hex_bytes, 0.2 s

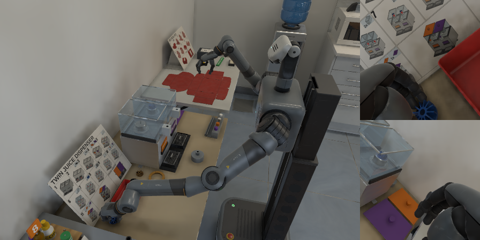R 162 740 1528, -8 100 0, -99 -8 6, 48, tips 17 14 124, 27 79 125, 6 79 125, -13 40 67. L -300 1090 721, -5 100 1, 96 5 -29, 33, tips 17 -21 123, 26 -71 125, 6 -70 124, -13 -40 64. Base. Camera 1115, 0 59 81, 100 -1 0

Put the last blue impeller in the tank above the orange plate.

8008008008008008007F78008008008008008008008008008008008008037F3757800800800CFF8027F47FF8008118028008008008008007EF800800800
